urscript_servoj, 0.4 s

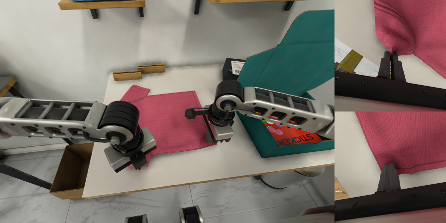R joints 47 52 -67 122 -118 93 -27, 344 -192 797, 0 0 -100, 100 2 0, 0. L joints 73 27 -96 126 -110 88 127, 280 53 824, 0 0 -100, 45 -89 0, 4. Torso joints 377. Base. Head -8 50. Camera 116 -11 1245, 64 -9 -77, -14 -99 0
servoj([0.8245, 0.8994, -1.1707, 2.1232, -2.0578, 1.6172, -0.4687]) # right
rq_move(255) # right
servoj([1.2713, 0.4699, -1.6681, 2.1940, -1.9207, 1.5432, 2.2140]) # left
rq_move(245) # left
set_torso([0.377])
set_base([0.000, 0.000, 0.0000])
set_head([-0.1389, 0.8738])

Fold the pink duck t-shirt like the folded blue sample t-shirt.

servoj([0.8677, 0.9061, -1.1765, 2.1414, -2.0104, 1.6377, -0.6507]) # right
rq_move(245) # right
rq_move(240) # left
set_base([0.000, 0.000, 0.0002])
